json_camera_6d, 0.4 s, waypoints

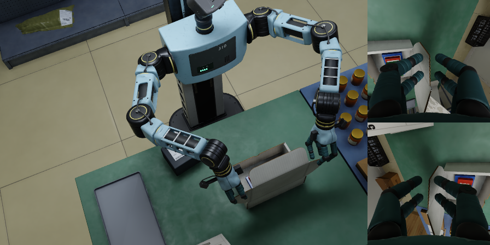R 181 240 1438, 41 66 62, -19 -61 77, 19, tips 19 -19 131, 19 17 131, -19 19 131, -19 -18 131. L 467 118 1470, 7 82 57, 42 50 -76, 19, tips 19 18 131, 19 -17 131, -19 -17 131, -19 19 131. Base. Camera 2368, -12 -49 -86
{"right": {"position": [0.181, 0.240, 1.438], "rotation": [-0.890, 0.439, 0.122, -0.193, -0.606, 0.772], "gripper": 0.019, "thumb": [0.019, -0.019, 0.131], "index": [0.019, 0.017, 0.131], "middle": [-0.019, 0.019, 0.131], "ring": [-0.019, -0.018, 0.131]}, "left": {"position": [0.467, 0.118, 1.470], "rotation": [0.907, -0.295, 0.301, 0.415, 0.499, -0.761], "gripper": 0.019, "thumb": [0.019, 0.018, 0.131], "index": [0.019, -0.017, 0.131], "middle": [-0.019, -0.017, 0.131], "ring": [-0.019, 0.019, 0.131]}, "base": [0.000, 0.000, 0.000]}

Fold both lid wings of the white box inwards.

{"right": {"position": [0.187, 0.248, 1.460], "rotation": [-0.890, 0.439, 0.126, -0.191, -0.608, 0.771], "gripper": 0.002, "thumb": [0.019, -0.009, 0.131], "index": [0.019, 0.008, 0.131], "middle": [-0.019, 0.010, 0.131], "ring": [-0.019, -0.010, 0.131]}, "left": {"position": [0.464, 0.130, 1.492], "rotation": [0.908, -0.291, 0.303, 0.414, 0.498, -0.762], "gripper": 0.006, "thumb": [0.019, 0.012, 0.131], "index": [0.019, -0.009, 0.131], "middle": [-0.019, -0.009, 0.131], "ring": [-0.019, 0.011, 0.131]}, "base": [0.000, 0.000, 0.000]}
